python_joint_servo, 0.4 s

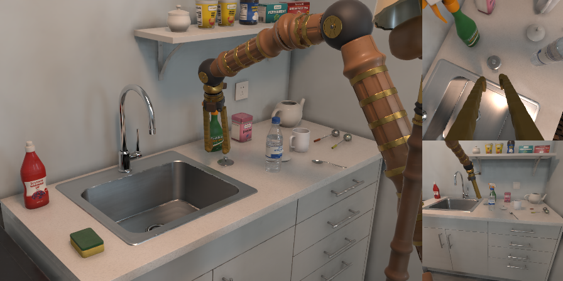R joints -44 29 88 -16 55 65, 750 593 270, 27 -7 -96, -23 -97 1, 42. Camera -914 540 924, 93 4 -35, 5 -100 1
arm.servo_j([-0.761, 0.504, 1.543, -0.287, 0.964, 1.137])
arm.gripper.move(0.042)

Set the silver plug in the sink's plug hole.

arm.servo_j([-0.698, 0.557, 1.522, -0.364, 0.890, 1.165])
